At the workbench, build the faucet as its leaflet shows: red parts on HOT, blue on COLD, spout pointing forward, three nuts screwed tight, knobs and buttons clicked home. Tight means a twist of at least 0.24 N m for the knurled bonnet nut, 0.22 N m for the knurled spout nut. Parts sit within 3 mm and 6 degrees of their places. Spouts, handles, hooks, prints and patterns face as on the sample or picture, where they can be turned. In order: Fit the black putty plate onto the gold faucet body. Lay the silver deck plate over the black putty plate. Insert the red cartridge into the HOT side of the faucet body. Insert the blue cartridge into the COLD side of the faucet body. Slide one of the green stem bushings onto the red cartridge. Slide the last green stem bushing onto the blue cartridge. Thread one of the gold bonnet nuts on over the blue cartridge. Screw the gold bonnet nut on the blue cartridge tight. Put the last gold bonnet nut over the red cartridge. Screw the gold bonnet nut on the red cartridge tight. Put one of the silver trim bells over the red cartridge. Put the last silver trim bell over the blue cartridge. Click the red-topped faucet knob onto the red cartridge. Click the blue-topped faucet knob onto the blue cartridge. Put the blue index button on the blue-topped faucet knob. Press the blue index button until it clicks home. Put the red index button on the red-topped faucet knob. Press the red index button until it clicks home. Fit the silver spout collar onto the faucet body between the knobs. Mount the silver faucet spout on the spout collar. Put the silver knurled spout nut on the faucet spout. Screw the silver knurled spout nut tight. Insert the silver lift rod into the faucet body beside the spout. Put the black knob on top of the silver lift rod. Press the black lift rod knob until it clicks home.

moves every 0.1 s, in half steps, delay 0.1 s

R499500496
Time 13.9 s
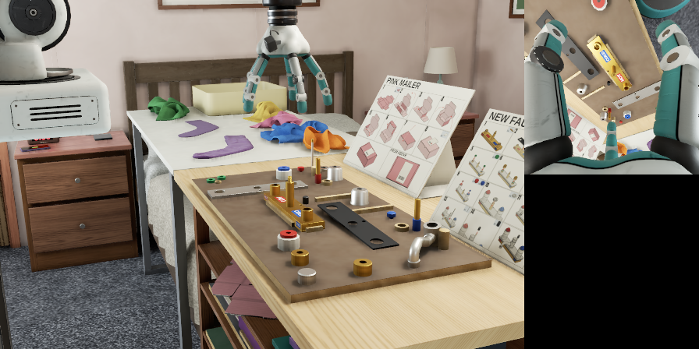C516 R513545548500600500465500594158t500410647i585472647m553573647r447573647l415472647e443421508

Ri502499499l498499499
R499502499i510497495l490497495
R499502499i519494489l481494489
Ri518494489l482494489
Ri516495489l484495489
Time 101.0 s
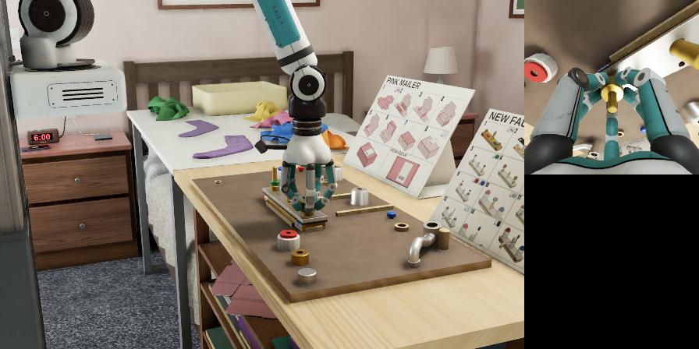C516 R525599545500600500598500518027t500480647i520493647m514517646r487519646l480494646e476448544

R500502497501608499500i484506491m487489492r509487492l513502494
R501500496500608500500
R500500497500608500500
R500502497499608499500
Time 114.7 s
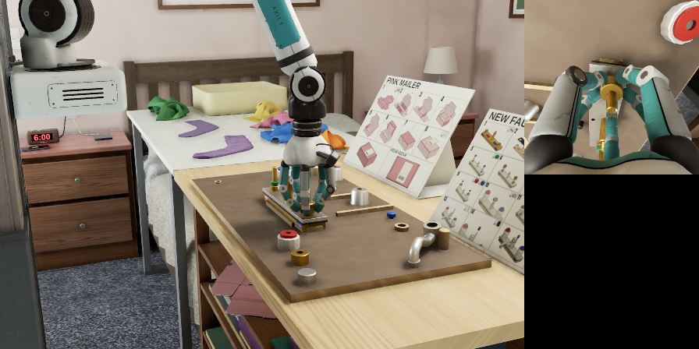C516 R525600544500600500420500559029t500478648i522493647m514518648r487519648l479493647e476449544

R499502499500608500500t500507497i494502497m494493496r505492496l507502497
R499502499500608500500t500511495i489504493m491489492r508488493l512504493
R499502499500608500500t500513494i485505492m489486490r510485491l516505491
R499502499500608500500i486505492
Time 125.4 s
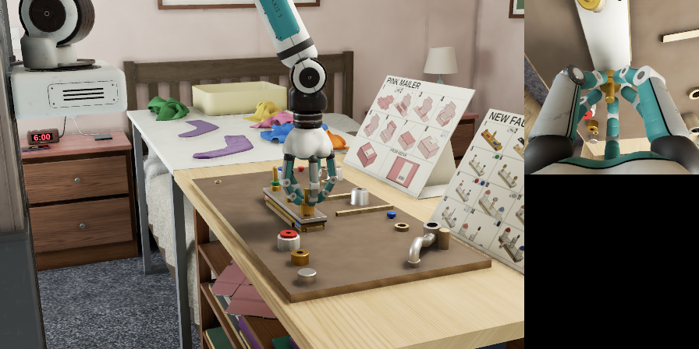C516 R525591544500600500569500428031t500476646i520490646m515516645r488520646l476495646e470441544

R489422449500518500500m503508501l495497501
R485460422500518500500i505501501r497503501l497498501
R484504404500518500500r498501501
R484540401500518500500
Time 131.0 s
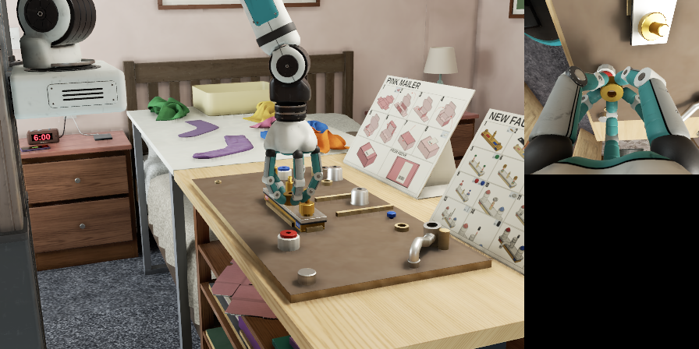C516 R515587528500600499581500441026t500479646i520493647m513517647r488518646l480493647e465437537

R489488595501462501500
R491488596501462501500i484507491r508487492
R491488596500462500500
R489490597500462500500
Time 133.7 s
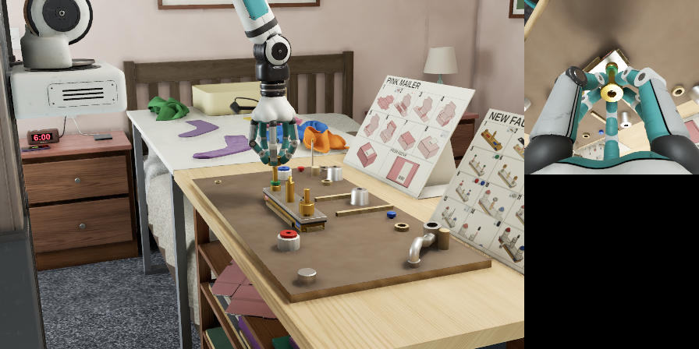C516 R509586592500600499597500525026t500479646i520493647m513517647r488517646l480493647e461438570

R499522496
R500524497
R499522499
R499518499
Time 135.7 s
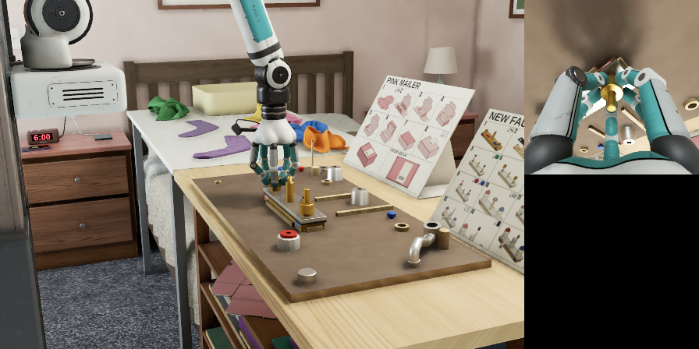C516 R509599592500600500598500518026t500479646i520494647m513517647r487518646l480494647e468446573

R499502499500570500500
R497502497500586500500
R499502496500600500500
R499502496500606500500
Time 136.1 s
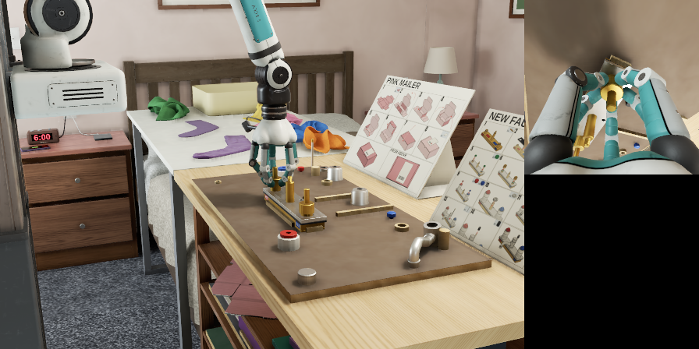C516 R509599592500600500593500463026t500479646i520493647m513517646r487518646l480494647e468446573

R497502497500608500500
R497502497500608500500
R497502497500608500500i484508491m491486491l515505492
R497502497500608500500
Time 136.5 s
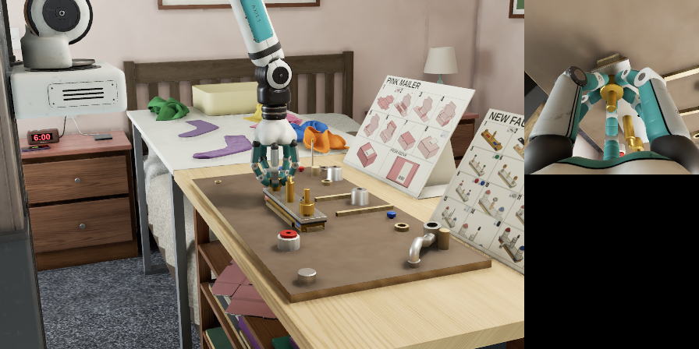C516 R509599592500600500539500408026t500479646i520493647m513517646r488518646l480494647e468446573

R497502497500608500500
R497502497500608500500
R497502497500608500500
R497502497500600500500
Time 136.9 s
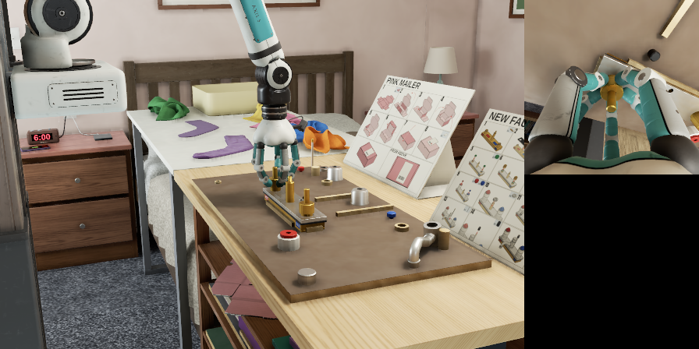C516 R509599592500600500462500408026t500479646i520493647m513517646r487517646l480493647e468446573

R497502497500584500500
R497502497500556500500
R497502497500526500500
hold
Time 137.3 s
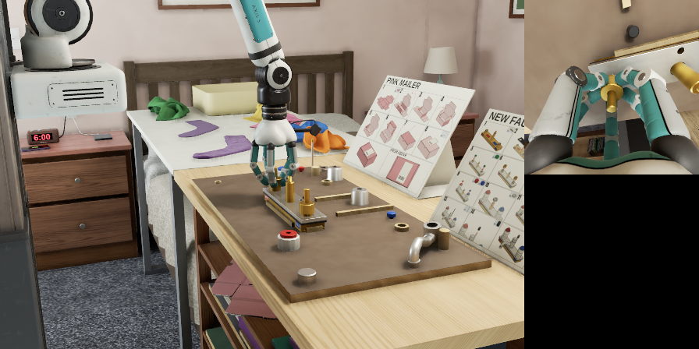C516 R509599592500600500421500439026t500479646i520493647m513517646r487517646l480493647e468446573

hold
R497502497500494500500t500507496i488506493m493489494r506490494l511505494
R497502497500488500500t500503499i496502498m498496498r502496498l504502498
R497502497500474500500t500499500i501500500m501500500r500501500l499500500
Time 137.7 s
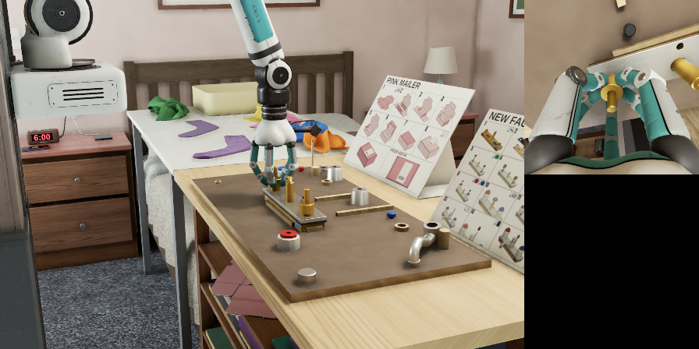C516 R509599592500600500421500438027t500479646i520493647m512517646r487517646l479493647e468446573

R497502497500456500500m501500500r500501500
R497502497500428500500m501501500r500501500
R499502499500406500500t500500499i501500500r499501500l499500500
R499502499500396500500t500498500i502499500m502502500r498503500l497500500
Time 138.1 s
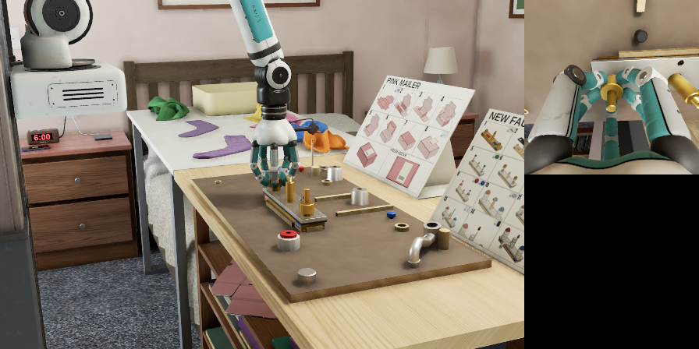C516 R509599592500600500453500412030t500477647i522493647m514519647r486518646l478492647e467446573

R500502497500392500500t500494500i506498500m504504500r497504500l494499500
R500502497500392500500t500494500i505498499m503504500l495499500
R500500497500392500500t500497500i503499499m502503500l497499500
R499500499500392500500
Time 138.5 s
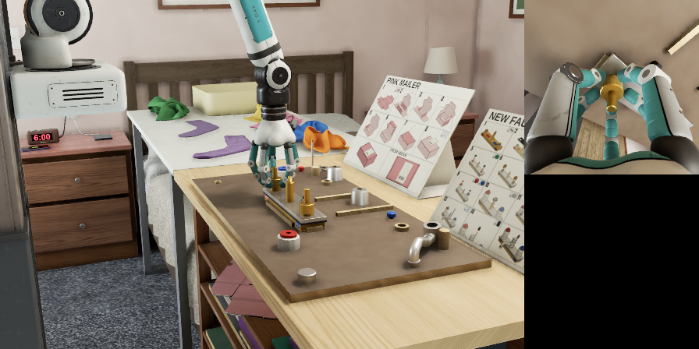C516 R509599592500600500529500404040t500471646i527491647m517522647r484522646l473492647e468446573

R499500499501392501500
R500502497501392501500
R500502497500392500500
R499500499500392500500
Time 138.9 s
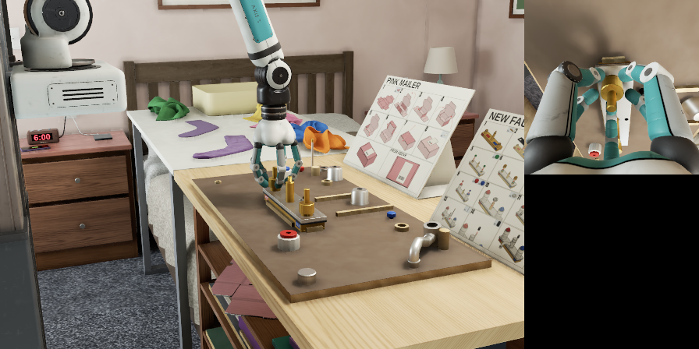C516 R509599592500600500589500454041t500472646i527491646m517523647r483522646l473491647e468446573

R499500499500392500500
R500500497500392500500
R499502496500392500500
R499502499500392500500
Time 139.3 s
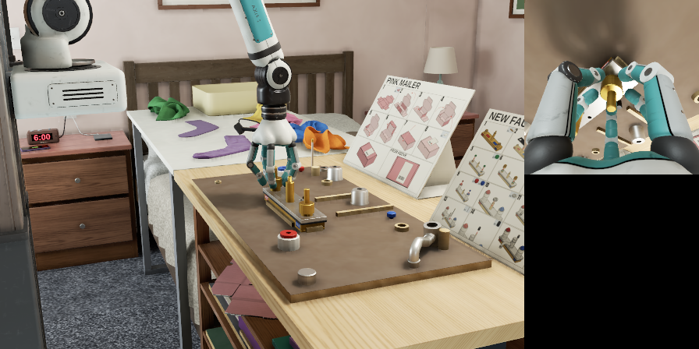C516 R509599592500600500595500531041t500472646i527491646m517523647r483522646l473491647e468446573

R499502499500392500500
R499500499500392500500
R499500496500392500500
R500500497500392500500
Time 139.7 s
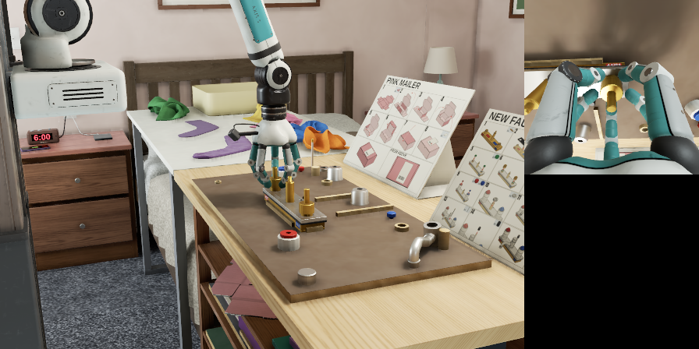C516 R509599592500600500545500589041t500472646i527491646m517523647r483522646l473491647e468446573

R499502499500392500500
R499502499500392500500
R499502499500392500500
R500500497500392500500
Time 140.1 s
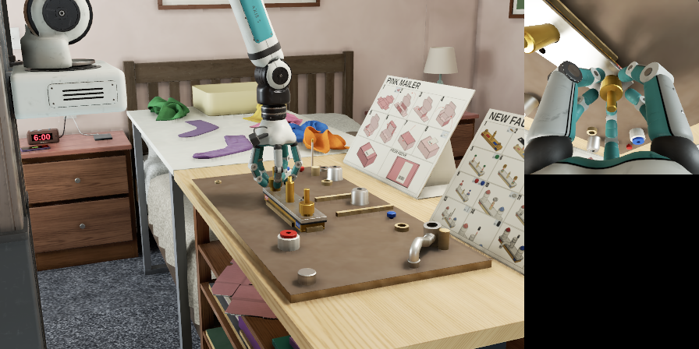C516 R509599592500600500467500594041t500472646i527491646m517523647r483522646l473491647e468446573

R497500497500392500500
R497500497500392500500
R499502499500392500500
R500502497500394500500
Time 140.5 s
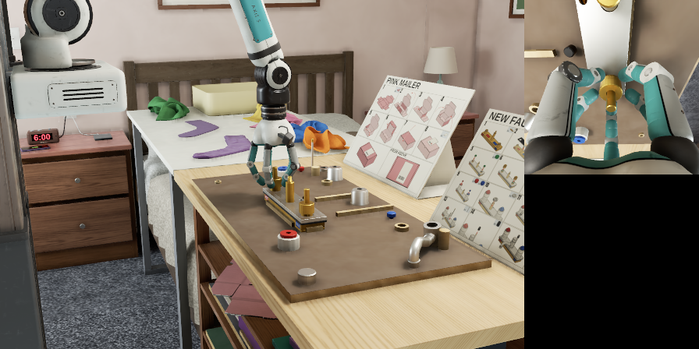C516 R509599592500600500410500543041t500472646i527491646m517523647r483522646l473491647e468446573

R500502497500408500500
R500500497500430500500
R499500499500458500500
hold
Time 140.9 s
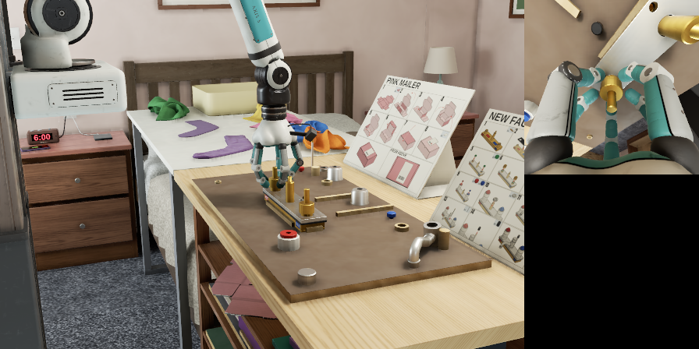C516 R509599592500600499401500484041t500472646i527491646m517523647r483522646l473491647e468446573

hold
R499502496501504499500m499499500l502500500
R499502496503508500500t500504500i497501501m497496500r502497500l505501500
R500500497501514501500t500505500i496501501r503496500l506502500
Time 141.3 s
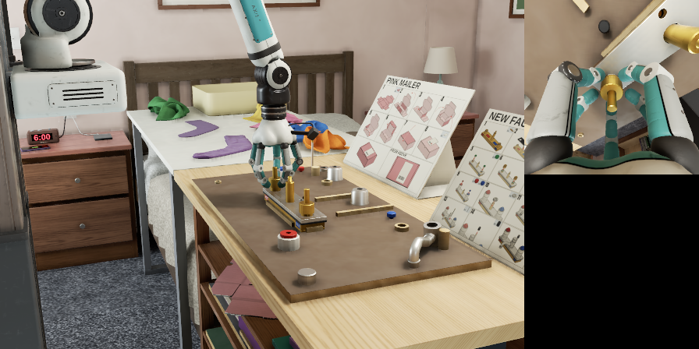C516 R509599592500600500402500482040t500472646i527491646m517523647r483522646l474491647e468446573

R500500500500522500500t500505500i496501500m497496500l506502500
R499502499500542500500t500505500i494502500m497496500r503496500l506502500
R497502497500566500500t500505500i494502499m497496499r503496500l502500499
R499502496500586500500t500499500m496495500r503496500
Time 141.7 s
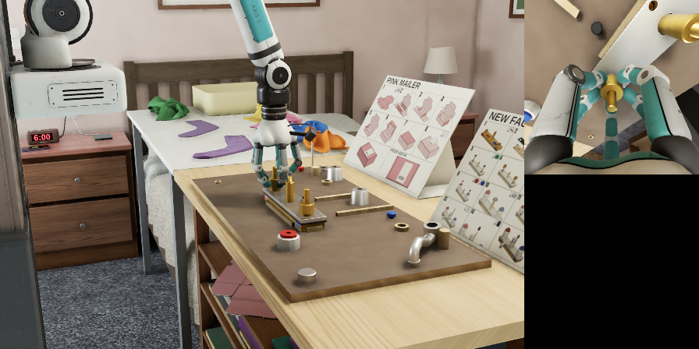C516 R509599592500600500400500506030t500477647i522493647m514518647r486518647l479493648e468446573

R497502497500600500500t500503499i496501498m497496498r502497498l507502497
R497502497500606500500t500507496i491503495m494492495r506492495l513504494
R500502497500608500500t500512494i486505492m491488492r509488492l518506491
R500502497500608500500t500512494i486506492m491488492r509488492l518505491
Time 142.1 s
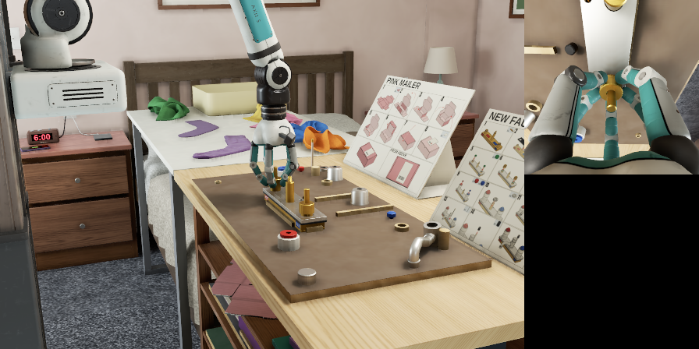C516 R509599592500600500430500571027t500478647i521493647m513517647r487517647l479494647e468446573

R497500497500608500500m491488492r508487492
R497500497500608500500t500510495
R499500499500608500500
R500500497500608500500
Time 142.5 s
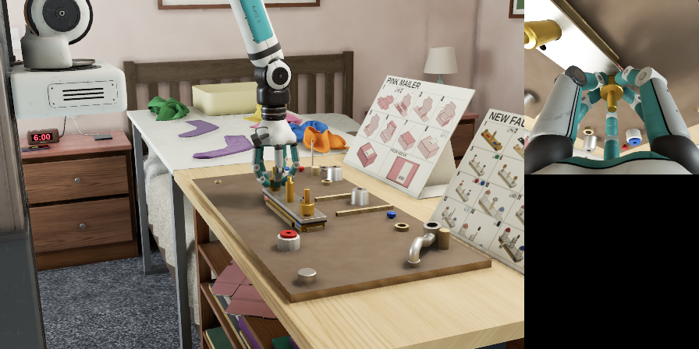C516 R509599592500600500502500600026t500479646i521493646m512517647r488517646l480494647e468446573

R500500497500608500500
R500500497500608500500
R499500499500608500500
R499500499501608499500
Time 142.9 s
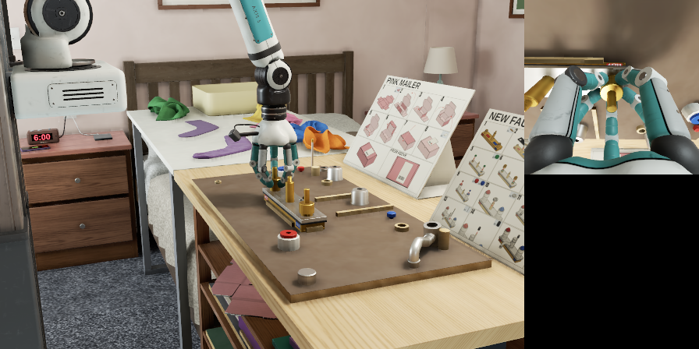C516 R509599592500600500572500569026t500479646i521493646m513517647r488517646l480494647e468446573

R499500499501608499500
R500500497500610500500
R500500497500610500500
R499500499501608499500
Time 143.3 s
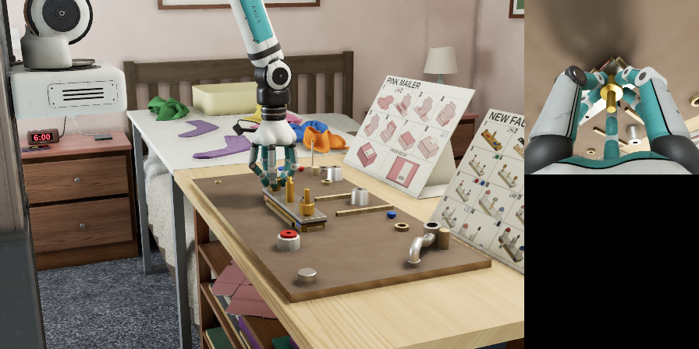C516 R509599592500600499600500496026t500479646i521493646m513517647r488517646l480494647e468446573

R499500499501608499500
R499500499500608500500
R499500499500608500500
R499500499501608499500
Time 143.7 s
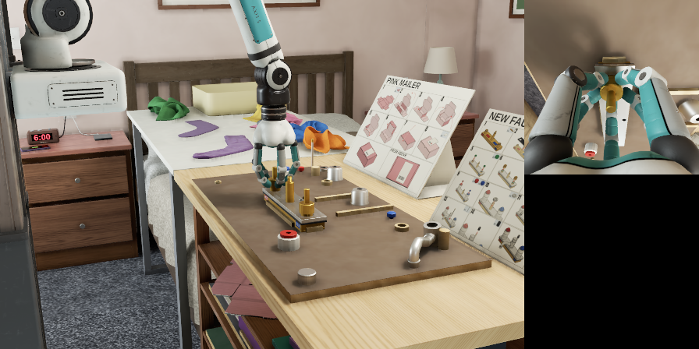C516 R509599592500600499567500426026t500479646i521493646m512517647r488517646l480494647e468446573

R499500499501608499500i486504493r507486492
R500500497500608500500
R500500497500608500500
R499500499501608499500
